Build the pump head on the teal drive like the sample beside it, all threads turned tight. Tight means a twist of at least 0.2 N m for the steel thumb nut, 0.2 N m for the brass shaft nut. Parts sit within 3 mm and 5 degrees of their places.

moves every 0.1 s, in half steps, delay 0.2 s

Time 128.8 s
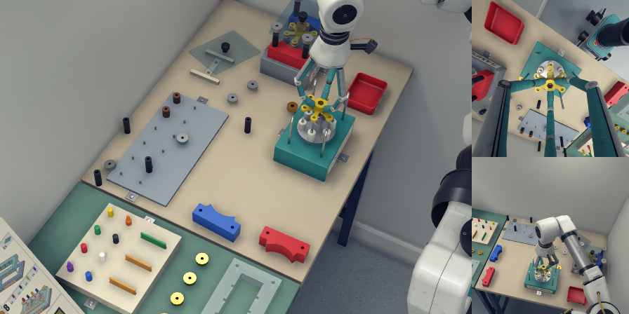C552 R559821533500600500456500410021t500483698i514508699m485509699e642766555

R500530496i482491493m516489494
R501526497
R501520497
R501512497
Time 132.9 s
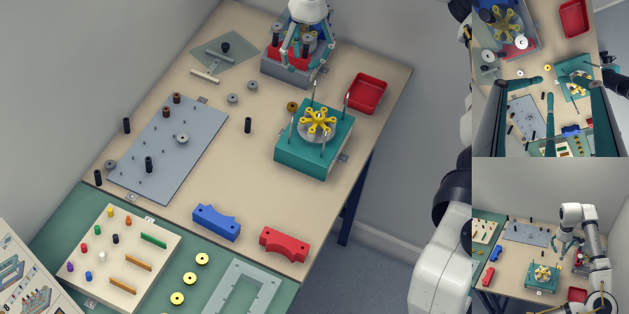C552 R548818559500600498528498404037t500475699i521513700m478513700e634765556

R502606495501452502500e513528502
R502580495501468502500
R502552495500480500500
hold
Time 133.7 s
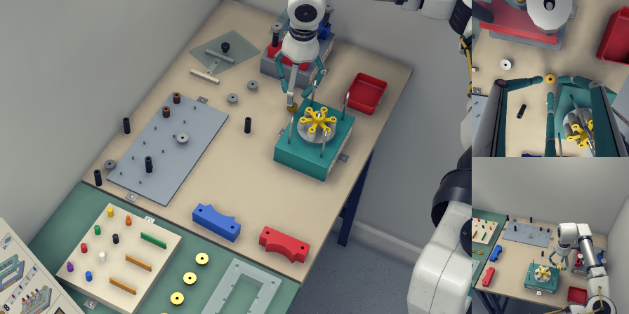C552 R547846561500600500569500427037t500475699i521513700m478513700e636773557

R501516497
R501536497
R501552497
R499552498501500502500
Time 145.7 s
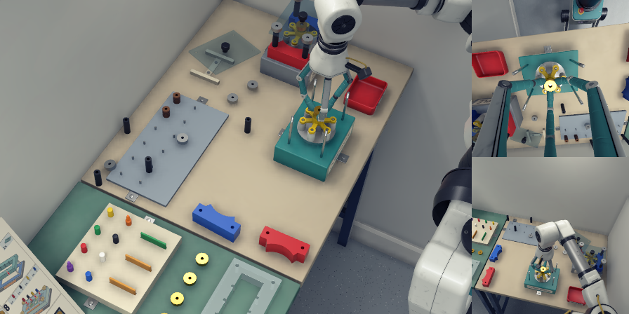C552 R559828533500600500408500460020t500483698i514508698m486508699e642773556

hold
hold
hold
R500496496500494500500t500508498i489494496m512494496
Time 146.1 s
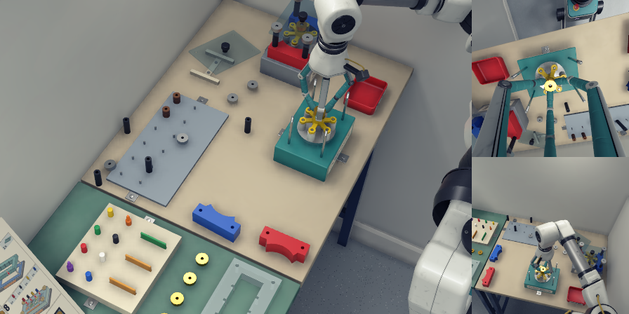C552 R559828533500600500406500466020t500483698i514508698m486507698e642773556

R500496496500480500500t500500501i500500501m500500501
R500496496500444500500t500499500i501500500m499500500
R501496497500404500500t500499500i501501500m499501500
R501498497502374499500t500499499i502501499m500502499
R501498497502360499500t500498499i502501499m499502499
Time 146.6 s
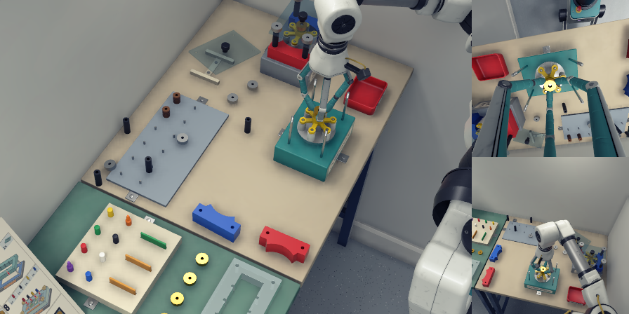C552 R559828533500600500410500456023t500481699i515509699m483507699e642774556

R501498497502356499500t500497500i503501500m498502500e504504500
R501498497500354500500t500498500m498501500
R501496497500354500500t500498501i503501501m497502501
R501496497500354500500t500498501i502501501
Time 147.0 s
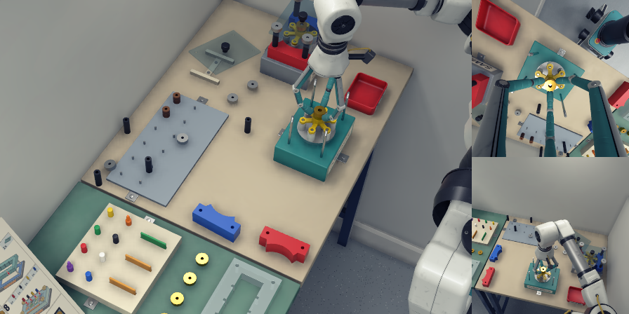C552 R559828533500600500463500407028t500479698i517510698m482510698e641775557

R501498497500354500500t500498501i502501501m498502501e506500499
R500498496500354500500m499501500
R500498496500354500500t500499500i501501500m499501500
R501498497500352500500
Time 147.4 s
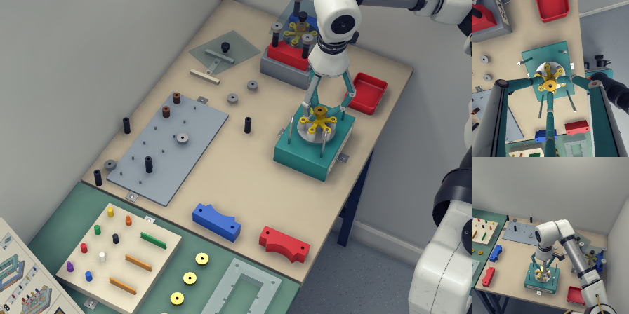C552 R559828533500600500533500405034t500476699i520511699m480511699e641775557

R501498497500352500500
R501496497500354500500e509502500
R501496497500354500500
R501496497500354500500
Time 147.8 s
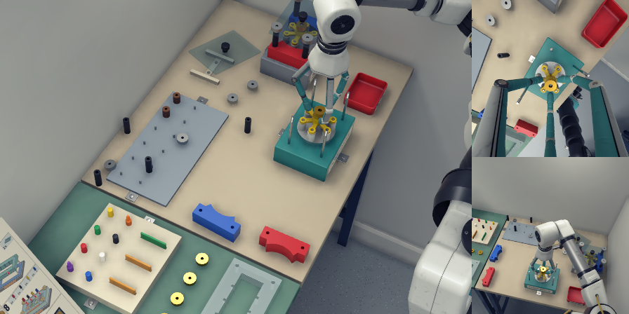C552 R559828533500600500595500469036t500475699i521512699m479512699e641775557

R501498497500354500500
R501498497500354500500
R500498496500354500500e509500500
R500496496500354500500
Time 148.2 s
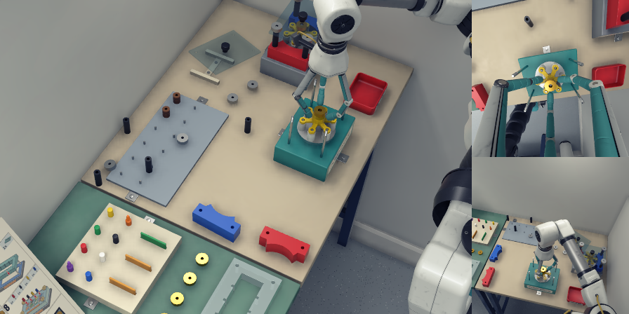C552 R559828533500600500587500548036t500475699i521512699m479512699e641776557

R501498497500354500500
R501498497500354500500
R501498497500352500500
R501496497500360500500
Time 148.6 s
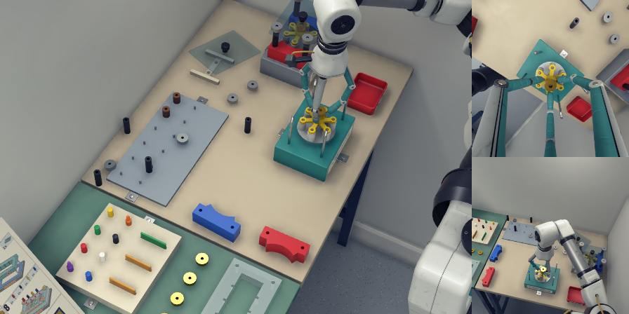C552 R559827533500600500524500597036t500475699i521512699m479512699e641776557

R501498497500398500500
R501498497
R501498497500478500500
hold
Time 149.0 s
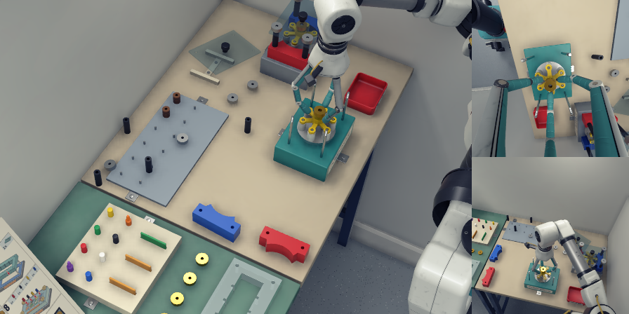C552 R559828533500600500451500587036t500475699i521512699m479512699e641777557

hold
hold
R501496497500506500500t500504500i496498500m504498500
R500496496500512500500
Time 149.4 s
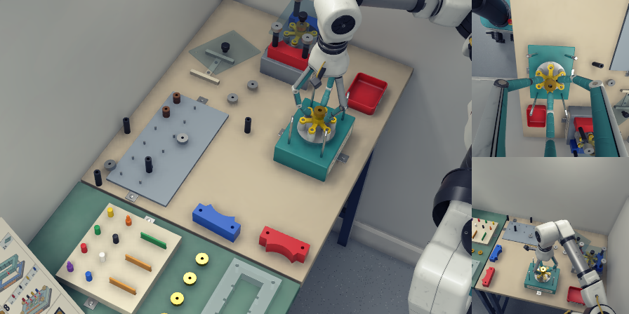C552 R559828533500600500442500582036t500475699i521512699m479512699e641777557

R500496496500522500500t500504500i496498500m504498500
R500498496500536500500t500504500i496498500m504498500e506496499
R501498497500572500500t500502499i497498499m504498499
R501498497500608500500t500508497i490494496m511493496
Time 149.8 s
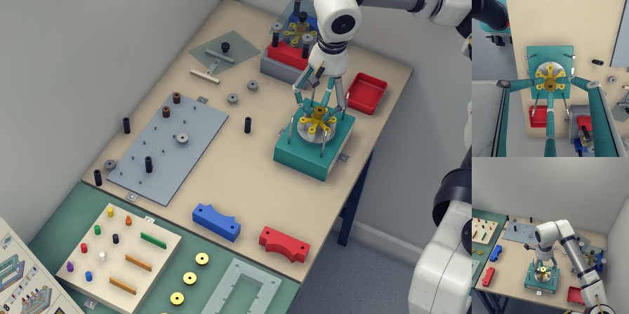C552 R559827533500600500449500586027t500480699i517510699m483510699e641777557

R501498497500636500500t500513495i483490493m518488492
R501498497500648500500t500512496i485492494m515490494e511496499
R501496497500654500500t500511497i485493495
R501496497502656499500t500510497
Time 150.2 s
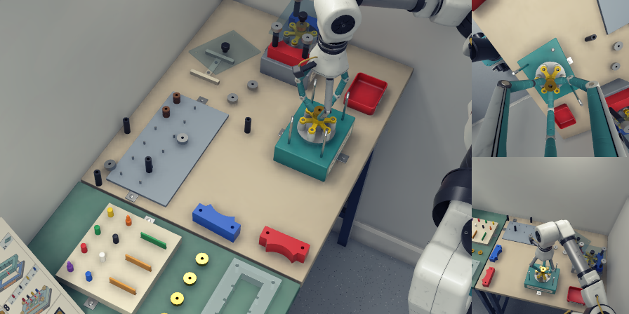C552 R559828533500600500505500600021t500483698i515507698m486509698e641776557

R500496496502656499500
R500496496500656500500m513491495
R500496496501656502500e511498499
R503496496501656502500
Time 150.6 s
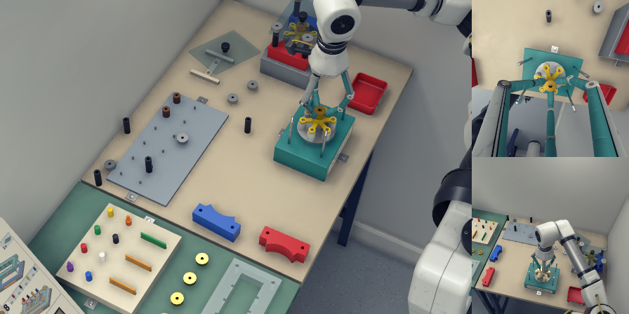C552 R559828533500600500580500561021t500483698i515508698m486509698e641776557

R503496496500656500500
R501498497500656500500
R501498497500656500500e504494498
R500496496500656500500
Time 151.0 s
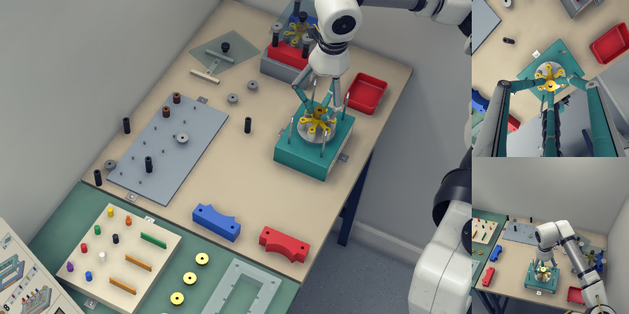C552 R559828533500600500599500489021t500483698i515508698m486509698e642775557

R500496496500656500500
R501498497500656500500i484494494
R501498497500656500500
R500496496500656500500e506494499
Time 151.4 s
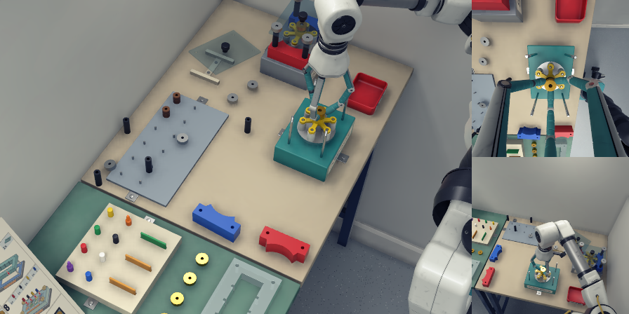C552 R559828533500600500546500411021t500483698i515508698m486509698e642775557

R500496496500656500500
R500496496500656500500
R500498496500656500500
R501496497500648500500t500511497i483493494m514491495
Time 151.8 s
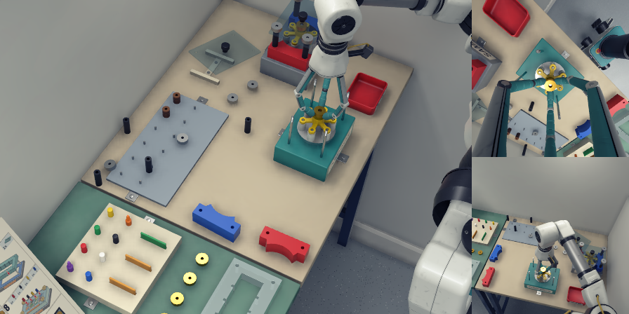C552 R559828533500600500462500408021t500483698i514508698m486509698e642774556

R501496497500608500500
R500496496500562500500t500512497i483492494m516491494
Rm517491494
Rt500513496i482491493
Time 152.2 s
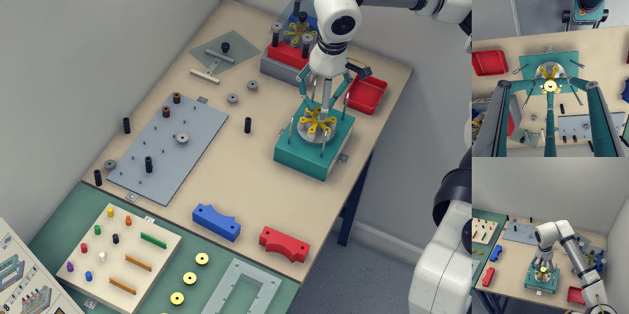C552 R559828533500600500409500458021t500483698i514508698m485508699e642774557

Rm518490493
Rt500514495i480490492m519490492
R501498497500496500500t500507498i490495497m510495497
R501498497500492500500t500500501i500500501m500500501
R500496496500464500500t500499500i501500500m499500500
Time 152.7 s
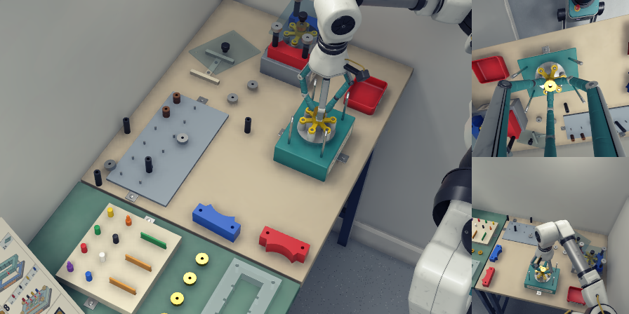C552 R559828533500600500407500464020t500483698i514508698m485508699e642774557

R500498496500422500500t500498500i501501500m499501500e506498499
R501498497500384500500t500498499i502501499m499501499
R501498497500362500500t500498500i502501500m499502500
R503498496500354500500t500498500i503501500m497502500
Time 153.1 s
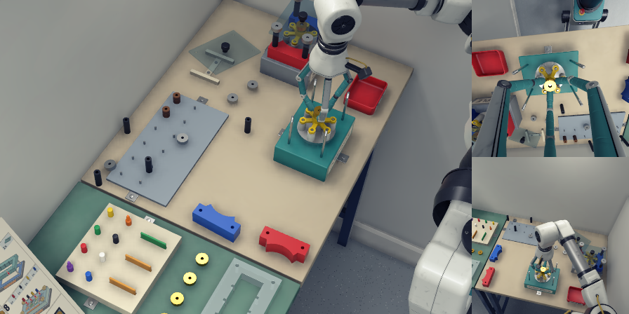C552 R559828533500600500414500448024t500481699i515509699m483509699e641774557

R501498497500352500500t500498500i503502500m497502500
R501498497500350500500t500497500i503502500m497502500e509502500
R501496497500350500500t500498501i503502501
R501496497500350500500t500498501
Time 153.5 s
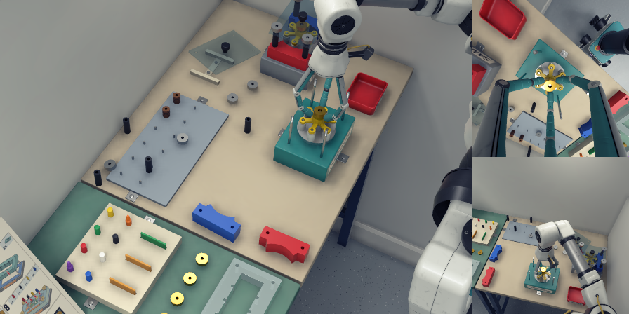C552 R559828533500600500476500403031t500478698i519511699m481511699e642775557

R501496497500350500500
R501498497501350502500
R501498497501350502500m499500500e511502499
R500498496500350500500
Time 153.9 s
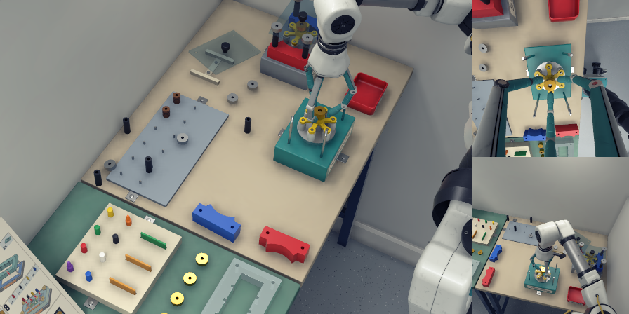C552 R559828533500600500556499417036t500476699i521512699m479512699e641775557

R500496496500350500500
R500498496500350500500
R501498497500350500500
R501498497500350500500e509502500
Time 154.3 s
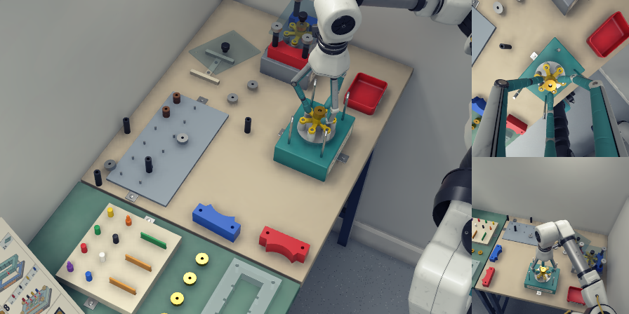C552 R559828533500600500599500487036t500475699i521512700m478512699e641775557

R501496497500350500500
R501496497500350500500
R501498497500352500500
R501498497500352500500
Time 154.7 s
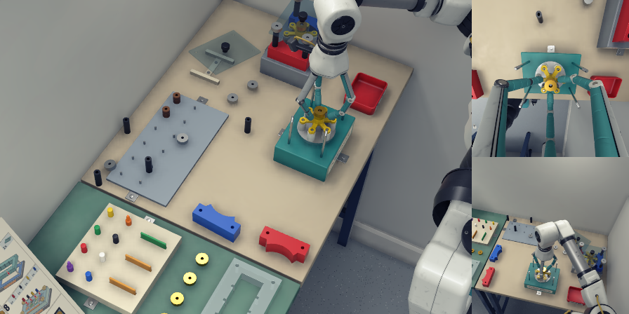C552 R559828533500600500576500565036t500475699i521512700m478512699e641776557

R501498497500350500500e506500499
R501498497500350500500
R501496497500350500500
R500498496500376500500
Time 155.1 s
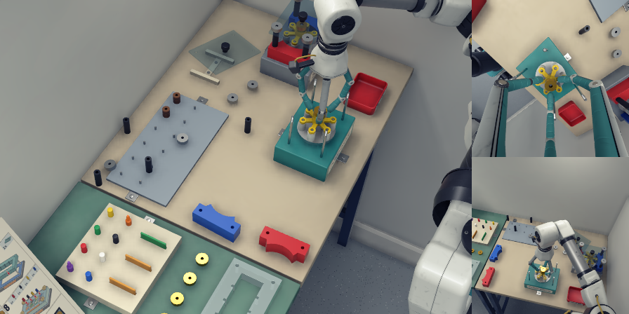C552 R559828533500600500503500600036t500475699i521512700m478512699e641776557

R501498497500420500500
hold
R501496497500486500500
hold
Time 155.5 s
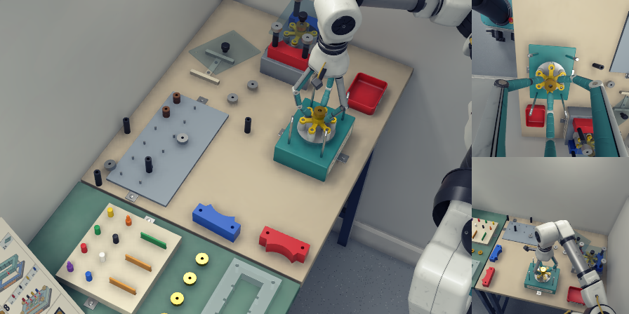C552 R559828533500600500437500577036t500475699i521512700m478512699e641777557

hold
hold
R501498497500506500500t500502500i498499500m502499500
R501498497500512500500t500504500i496497500m504498500
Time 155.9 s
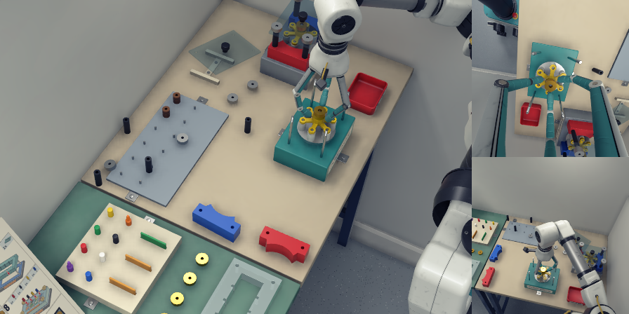C552 R559828533500600500432500573036t500475699i521512700m478512699e641777557

R501498497500522500500t500504500i496497500
R501498497500536500500t500504500i496498500m503498500
R500498496500568500500t500504500i497498500m503498500
R500498496500604500500t500502500i496498499
